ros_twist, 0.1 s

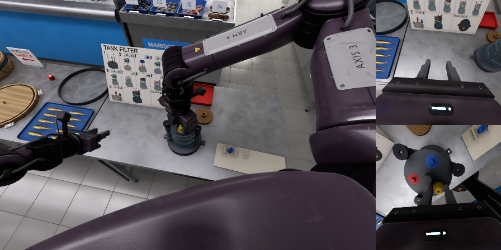R 425 -86 191, 0 0 -100, -90 -44 0, 29. L 496 217 187, 63 -34 -70, -47 -88 1, 40. Base. Head -17 58. Camera 122 -18 712, 50 -15 -85, -29 -96 0

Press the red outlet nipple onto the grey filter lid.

right_twist: {linear: {x: -0.003, y: -0.008, z: 0.156}, angular: {x: 0.00, y: 0.00, z: 0.00}}
right_gripper: {position: 0.029}
left_twist: {linear: {x: 0.000, y: 0.000, z: 0.000}, angular: {x: 0.00, y: 0.00, z: 0.00}}
left_gripper: {position: 0.040}
cmd_vel: {linear: {x: 0.000, y: 0.000}, angular: {z: 0.00}}
head: {pan: 0.00, tilt: 0.00}
